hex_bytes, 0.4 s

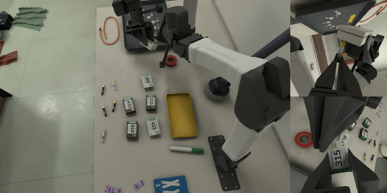R 9 541 522, 17 66 -73, -60 -52 -61, 44. L 49 504 537, -21 39 90, -92 -38 -5, 7. Camera 1477, -2 90 43, 100 2 0

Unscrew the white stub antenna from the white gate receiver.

8027977EB632829AE98B57E87F17FD4918097B0FFF
